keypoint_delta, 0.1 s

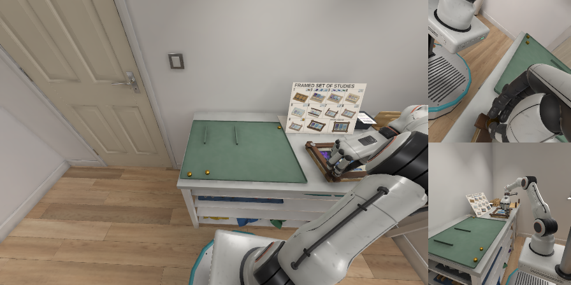R 551 532 353, 1 100 -2, -100 1 -3, 6, tips 21 54 175, 33 79 177, 9 83 177, -14 59 85, -31 57 77. Base. Camera 609, 0 71 71, 100 0 0

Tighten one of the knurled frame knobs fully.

R500505500503501501494500501t500497500i500502500m500502500r500500500l501500500 B500500500
